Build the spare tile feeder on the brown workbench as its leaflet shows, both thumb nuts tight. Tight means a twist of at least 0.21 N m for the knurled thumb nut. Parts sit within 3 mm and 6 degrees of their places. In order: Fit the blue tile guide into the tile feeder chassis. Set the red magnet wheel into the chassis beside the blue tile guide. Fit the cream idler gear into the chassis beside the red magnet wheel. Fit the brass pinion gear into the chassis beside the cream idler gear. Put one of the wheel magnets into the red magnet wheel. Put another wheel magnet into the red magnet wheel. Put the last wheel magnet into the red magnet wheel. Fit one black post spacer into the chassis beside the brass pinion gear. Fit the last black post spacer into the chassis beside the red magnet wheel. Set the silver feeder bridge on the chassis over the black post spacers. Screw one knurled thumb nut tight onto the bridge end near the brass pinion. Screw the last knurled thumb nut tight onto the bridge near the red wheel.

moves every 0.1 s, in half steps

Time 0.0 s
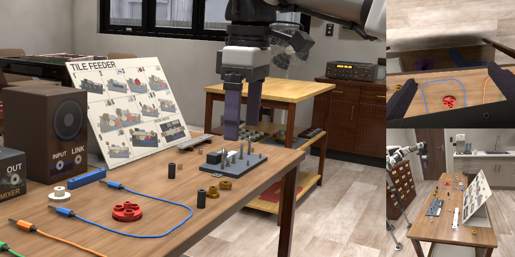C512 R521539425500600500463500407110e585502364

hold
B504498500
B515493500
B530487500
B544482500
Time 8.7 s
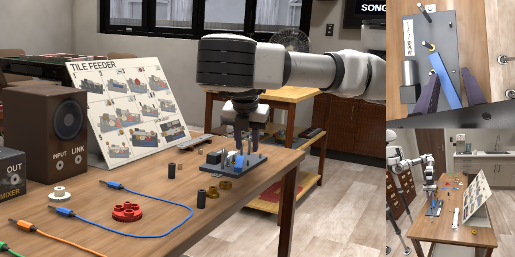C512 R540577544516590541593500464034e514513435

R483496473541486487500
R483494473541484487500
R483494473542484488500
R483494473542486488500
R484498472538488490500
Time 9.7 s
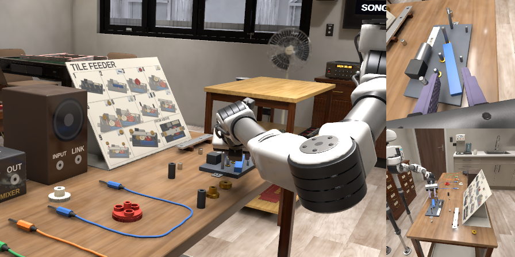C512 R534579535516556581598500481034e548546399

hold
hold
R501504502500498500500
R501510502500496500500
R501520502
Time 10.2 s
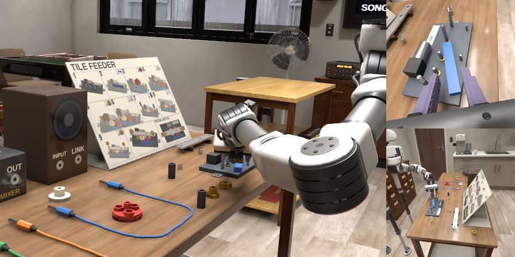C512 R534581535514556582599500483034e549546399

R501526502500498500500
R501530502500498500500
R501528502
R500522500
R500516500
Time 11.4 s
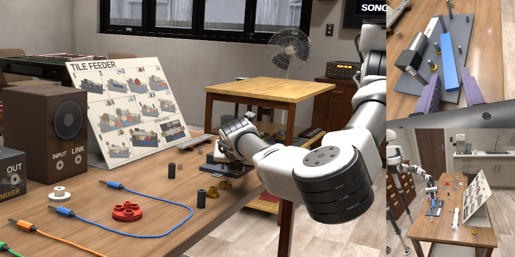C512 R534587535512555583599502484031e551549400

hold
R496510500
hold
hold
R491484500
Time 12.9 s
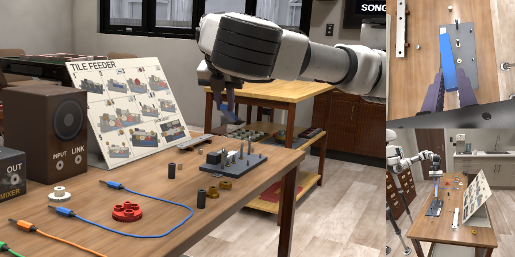C512 R523551543518589542592499462020e519503428

R458500528454522523500
R458500528455522525500
R458500528454524528500e485446625
R458500528455524530500e485476622
R458500528456522531500e492484618
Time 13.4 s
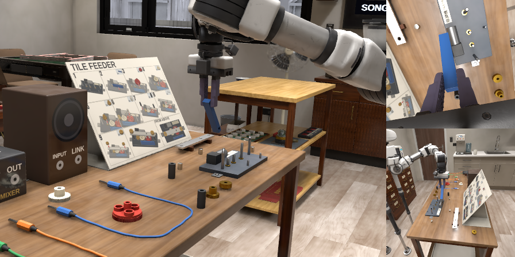C512 R512551550500600500582500443020e512488460

R456500529458522532500
R456500529459524534500
R458504528462524535500
R461510524467522535500
R468534520474516528500
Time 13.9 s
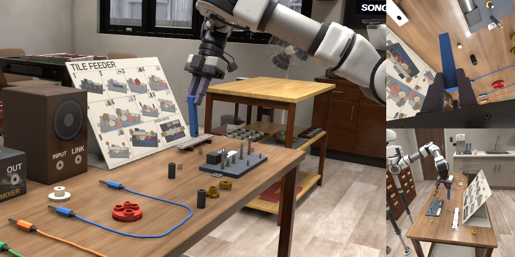C512 R501551558468589469569500428020e515483487

R477570513481512520500
R488588507491508512500
R495580503
R500552500
R502524499
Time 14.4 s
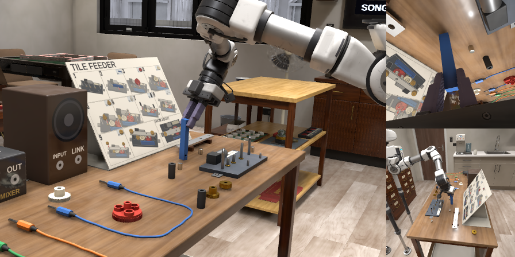C512 R498569560457583464565500424020e514491496

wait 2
R500504500
R500506500
hold
R500508500
hold
R500500500500500500500
hold
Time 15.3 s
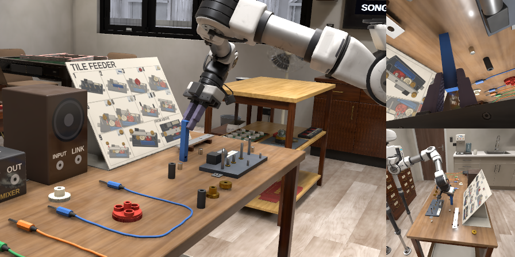C512 R498569560457582463565500424020e514491496

hold
hold
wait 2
R500502500499500498510
R500502500499500498508
hold
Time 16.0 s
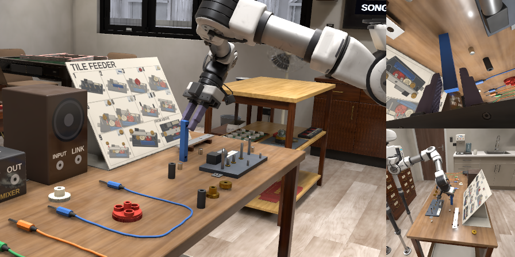C512 R498569560457583463565499424029e514491496

hold
R499490498
R499470498500504500500
R497458499501518502500
R495464498499546503500e500472459
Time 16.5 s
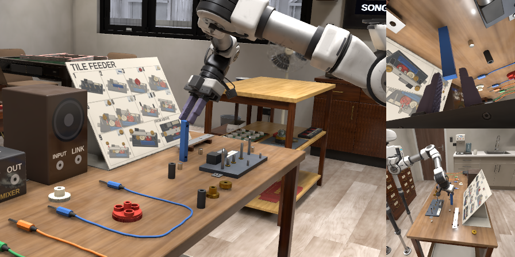C512 R498563560454582468557500418028e515488494

R490478499497572506500e486498433
R487492498498592508500e475522406
R488498500498602508500e474534384
R493498499500606509500e485532369
R497498502503606510500
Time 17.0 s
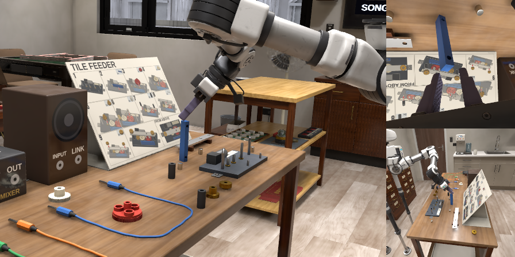C512 R496561560440578516475500403028e510492469

R501498502505604509500
R503500501504594507500
R503500501503570505500
R502500499504544503500
R500500500503522501500
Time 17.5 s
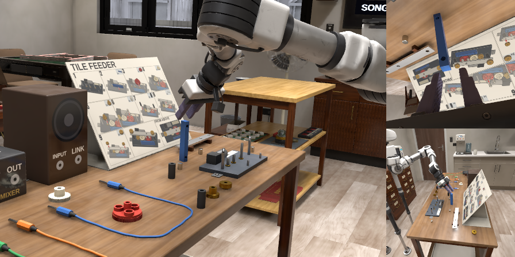C512 R497561560458574552422500438028e515493443

hold
hold
R500502500
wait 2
R503504501500496500500
R505508502500494500500
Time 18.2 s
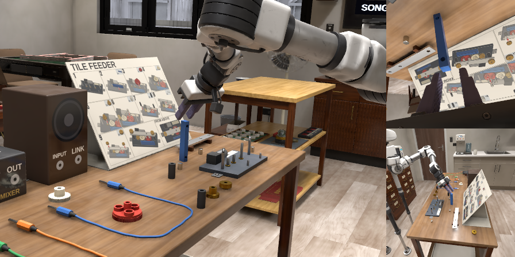C512 R497561560458574553422500438028e515493442

R507516501499494498500
R505522502
R504526500500498500500
R503526501
R500522500
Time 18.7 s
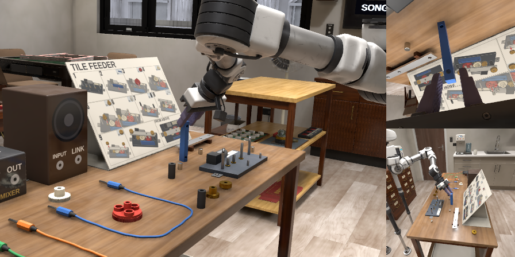C512 R498567560457574551424500435028e513497443

R500516500
R500508500
hold
hold
R500500500500500500472
hold
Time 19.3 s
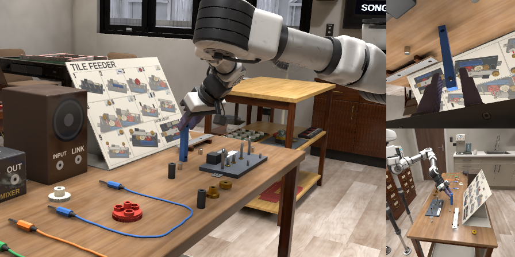C512 R498569560457574551424500435028e513499444

hold
hold
hold
hold
R499496498
R499488498
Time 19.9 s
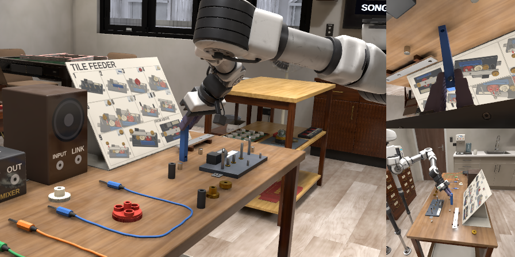C512 R498568560457574551424500435014e513499444

R500478500499500498500
R501472502495496496500
R500472500491490491500
R500482500485480485500e499470535
R500492500479474479500e494478551
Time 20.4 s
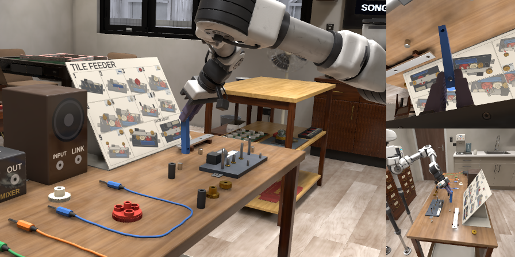C512 R498563560459581541431501428014e514492447

R502498499476468472500e489492559
R502498499474464466500e483516560
R503500498475462463500
R503502498477462462500
R502500499480460461500
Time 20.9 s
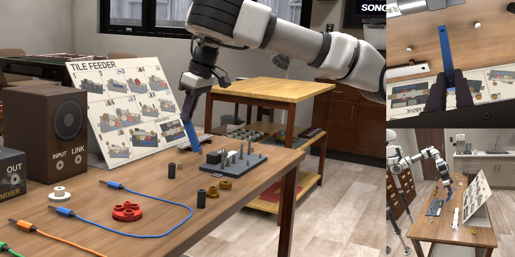C512 R498563559478597510458500409014e510493462

R502500499484460459500
R502500499487462459500
R502500499490462457500
R503500501492462456500
R503500501496462456500
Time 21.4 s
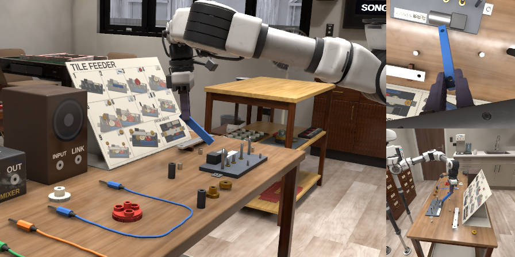C512 R499562559516599498492500400014e508499471

R503500501499462457500
R500500500504462457500
R500500500506462458500
R500500500508462457500
R503498501511462457500
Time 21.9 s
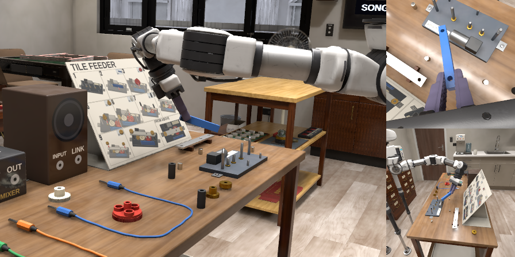C512 R499562559551585514527500404014e507511469

R501502502513462461500
R500510500513466465500
R500538500512474473500
R500592500510482481500
R501628502508490489500
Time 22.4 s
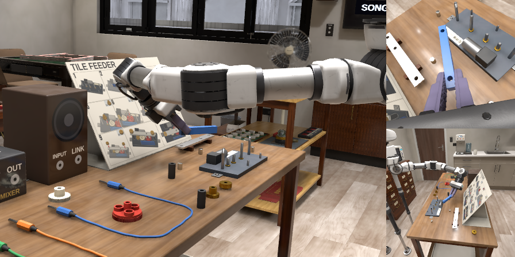C512 R499575560564568536549499413014e507527461

R501622502
R500586500500498500500
R499544498
hold
hold
hold
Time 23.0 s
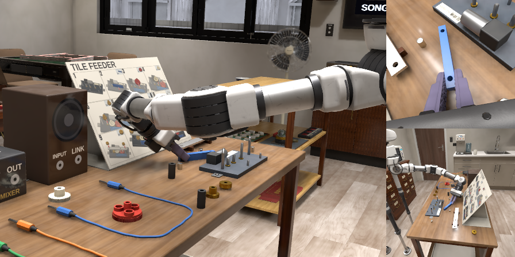C512 R499590560564567537551500414014e509538462

R500500500
R500502500
R500504500
hold
hold
R500502500500500500513
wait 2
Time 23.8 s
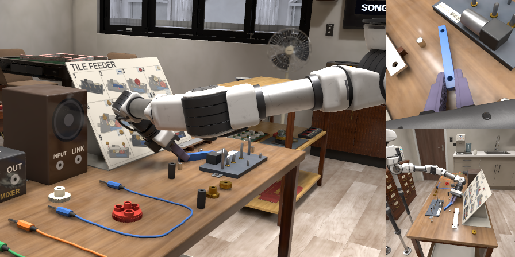C512 R499591560564567537550500414014e509538462

hold
hold
hold
R500490500
R501468502499500503500
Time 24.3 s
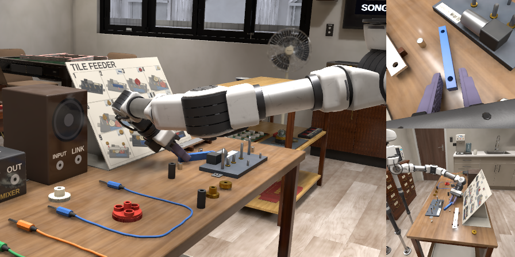C512 R499590560564567537551500414027e509538462

R504454503495500507500
R507460505489500517500
R511478508485500527500
R515494510482500533500
R517502509479500537500e493432513
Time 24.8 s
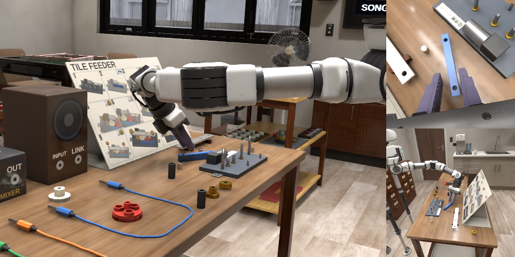C512 R502583561548583528550500414027e507526461

R517506509477500538500
R515506510477500538500
R515504510477500538500
R515502510477500538500
R514502508477498538500
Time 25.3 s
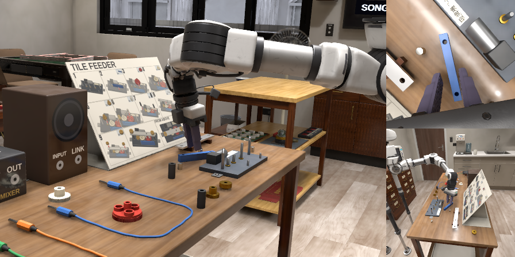C512 R506584564517598510551500414027e507508469

R511502508480500534500
R508500507485500527500
R505500504491500517500
R501500502495500507500
hold
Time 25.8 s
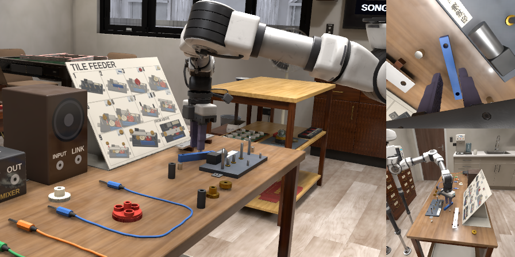C512 R507584565500600500551500414027e509500478

hold
R501512497
R502524495500502500500
R502530495
R501526497
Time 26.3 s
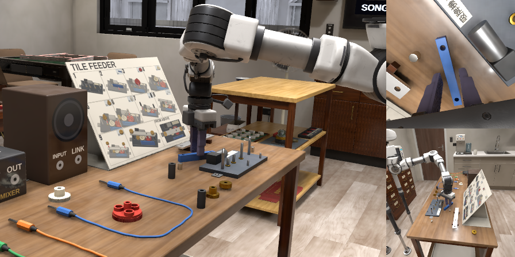C512 R507589564500600500550500413027e508501478

R502520499
R500512500
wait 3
R500500500500500500474
hold
hold
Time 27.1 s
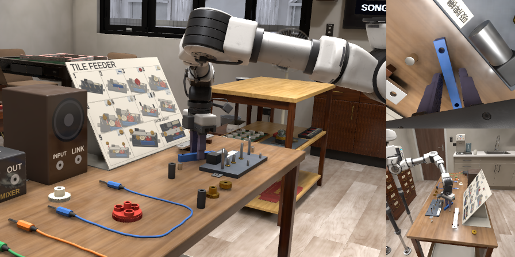C512 R507591564500600500550500413027e508503478

hold
hold
hold
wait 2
R500486500
R500462500
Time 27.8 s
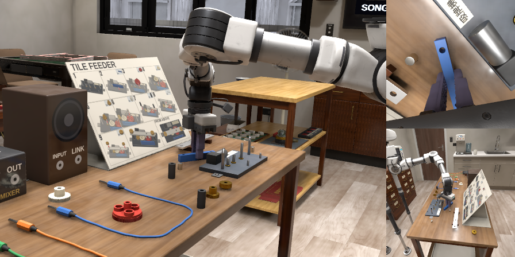C512 R507590564500600500550500413013e508503478

R514434497500496500500
R536414494500490500500
R558412489500482500500
R578426484499476498500e514456483
R591452482499472498500e508478486
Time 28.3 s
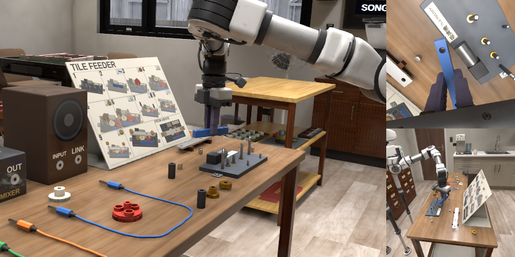C512 R518571562500600500560500420013e511490474

R594480480500470500500e503494494
R591498482500470500500e495514498
R584506483499472498500e494518506
R570526486499472498500e496514514
R558554489500472500500e496516523
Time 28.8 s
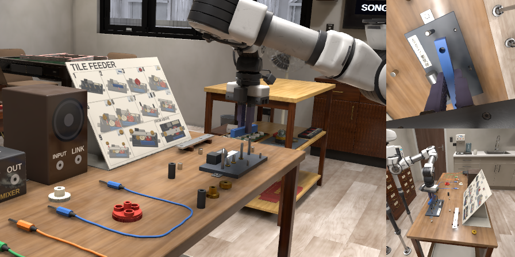C512 R541570557500600500579500438013e510492474

R544570492500476500500
R528564493500482500500
R514542497500488500500
R506518499
hold
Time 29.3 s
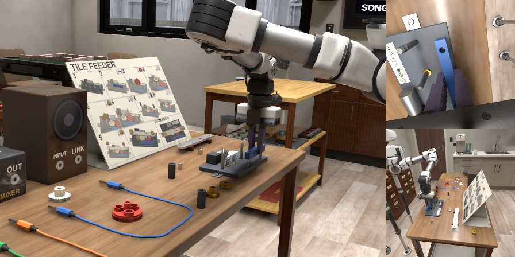C512 R548583556500600500587500450013e509497479

hold
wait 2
R497500499
R497504499
R499510498
R500512500
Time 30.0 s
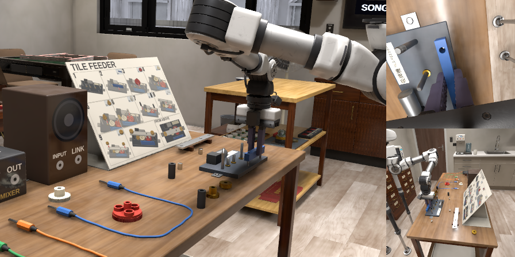C512 R547585556500600500587500450013e509497479

R500512500
R500512500
R500512500
R500512500
R500510500
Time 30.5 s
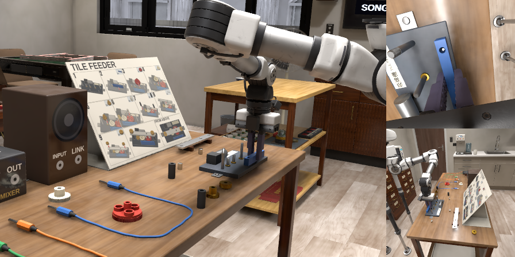C512 R547588556500600500587500450013e509499479

R500506500
hold
hold
R500502500500500500514
hold
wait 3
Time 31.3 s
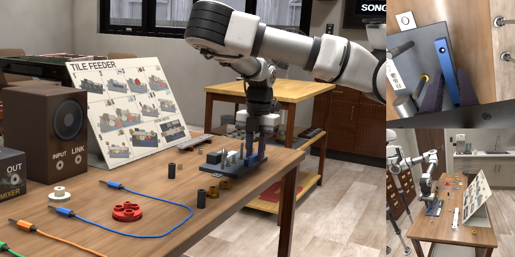C512 R547588556500600500587500450027e509499479

hold
R498486497
R494462494
R480440477500498500500
R459428447500496500500
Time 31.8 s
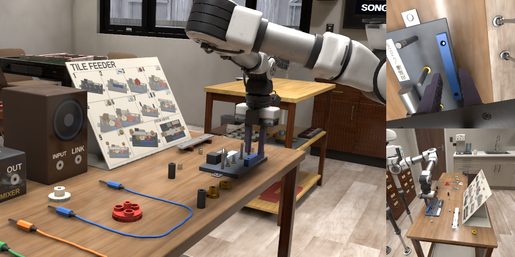C512 R546581554500600500587500450027e509495475

R438438420500494500500
R426468404500494500500
R420492396499494498500
R417500395497492499500
R419500394498492501500
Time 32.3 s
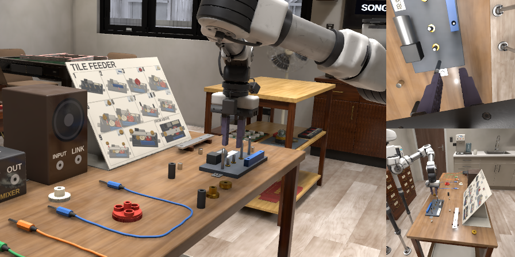C512 R527573530500600500590500456027e515490443

R420500396498492501500
R420500396500494500500
R417500395500494500500
R417500395500492500500
R420500396498492501500
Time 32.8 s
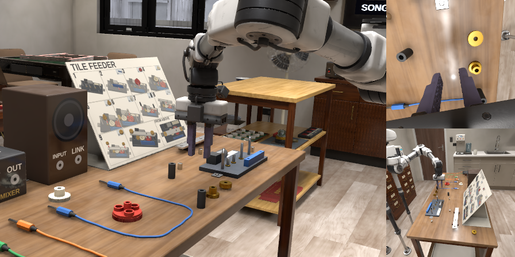C512 R505573502500600500592500461027e529492418

R420500396498492501500
R420500396500492500500
R418500397500492500500
R418500397498494501500
R422508401498494501500
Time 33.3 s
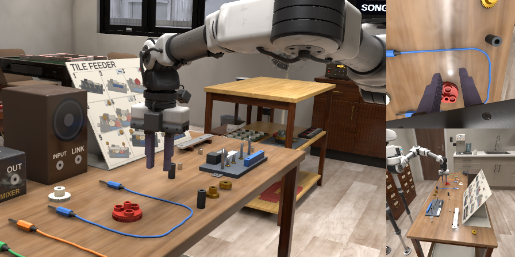C512 R484573475500600500595500468027e538495406

R430524411500494500500
R447536433500494500500
R471544464
R488538486
hold
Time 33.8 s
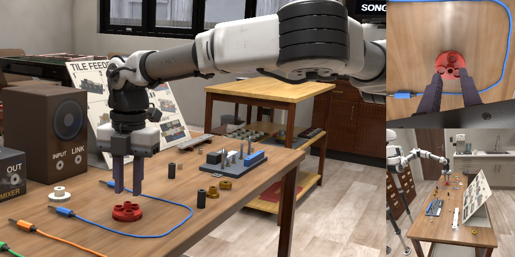C512 R472582461501600500596499471027e539501403

hold
hold
hold
hold
R500510500
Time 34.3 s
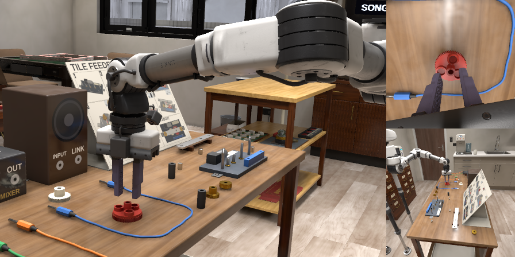C512 R472582461500600500596500471027e539502403

R501520502
R501524502
R500522500
R500518500
R500512500
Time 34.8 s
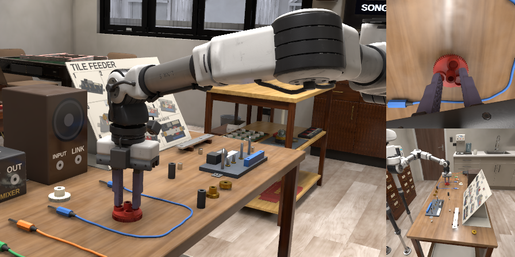C512 R472588461500600500596500471027e538504404

hold
hold
hold
R500500500500500500473
hold
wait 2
